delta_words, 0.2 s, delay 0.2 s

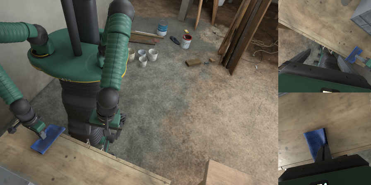R -438 932 451, 4 100 -1, -90 4 43, 4. L -101 745 380, -14 99 1, -99 -14 9, 110. Base. Camera 1807, 6 77 64, 100 -7 0

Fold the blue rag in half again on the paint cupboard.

R right 1 down 5 near 1 tipaway 2 tipleft 4 open 2 L right 1 B500500500
